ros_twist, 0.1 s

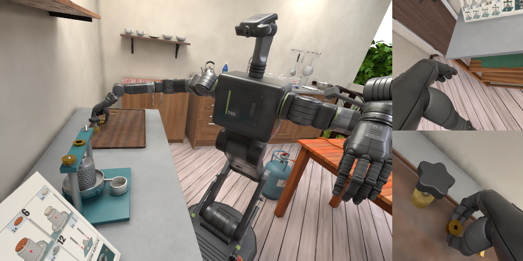R 298 -752 35, 0 1 -100, 84 -55 0, 22, tips 15 28 124, 24 65 125, 6 65 125, -10 41 58, -21 41 53. L 342 365 295, 0 0 -100, -100 1 0, 96, tips 15 12 123, 21 -106 124, 4 -106 125, -13 -107 122, -28 -104 102. Base. Camera 835 276 535, -76 -50 -42, -59 80 13

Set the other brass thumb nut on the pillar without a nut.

right_twist: {linear: {x: 0.012, y: 0.024, z: 0.196}, angular: {x: 0.00, y: 0.00, z: 0.00}}
right_gripper: {position: 0.008}
right_thumb: {thumb_x: 0.000, thumb_y: 0.000, thumb_z: 0.000}
right_index: {index_x: 0.000, index_y: 0.000, index_z: 0.000}
right_middle: {middle_x: 0.001, middle_y: -0.013, middle_z: -0.010}
right_ring: {ring_x: -0.005, ring_y: 0.008, ring_z: -0.010}
right_little: {little_x: 0.000, little_y: 0.000, little_z: 0.000}
left_twist: {linear: {x: 0.000, y: 0.000, z: 0.000}, angular: {x: 0.00, y: 0.00, z: 0.00}}
left_gripper: {position: 0.096}
left_thumb: {thumb_x: 0.000, thumb_y: 0.000, thumb_z: 0.000}
left_index: {index_x: 0.000, index_y: 0.000, index_z: 0.000}
left_middle: {middle_x: 0.000, middle_y: 0.000, middle_z: 0.000}
left_ring: {ring_x: 0.000, ring_y: 0.000, ring_z: 0.000}
left_little: {little_x: 0.000, little_y: 0.000, little_z: 0.000}
cmd_vel: {linear: {x: 0.000, y: 0.000}, angular: {z: 0.00}}
